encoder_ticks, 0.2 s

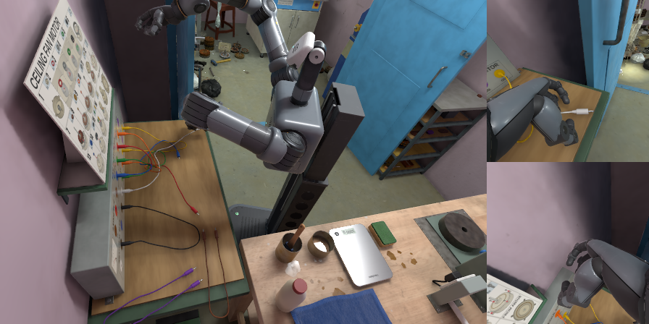R joints 132 74 -99 89 -83 61 -62, 629 -92 505, 49 66 -57, 67 -71 -24, 18, tips 17 23 107, 26 70 109, 6 44 75, -13 40 66. L joints 109 25 -107 101 -121 35 -67, 435 -170 51, -14 -33 -93, -95 30 4, 18, tips 17 -22 108, 26 -70 109, 6 -44 75, -13 -40 67. Torso joints 645. Base. Camera 258 825 951, -5 -67 -74, -98 -9 16
3547,2886,927,3064,1100,2747,1338,18,17,23,107,26,70,109,6,44,75,-13,40,66,3293,2337,830,3199,669,2450,1288,18,17,-22,108,26,-70,109,6,-44,75,-13,-40,67,645,0,0,2048

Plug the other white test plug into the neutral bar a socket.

3546,2886,927,3063,1100,2747,1338,18,18,23,108,26,70,109,6,44,75,-13,40,67,3291,2335,830,3192,671,2448,1287,17,17,-23,108,26,-69,109,6,-44,75,-13,-40,67,645,0,0,2048
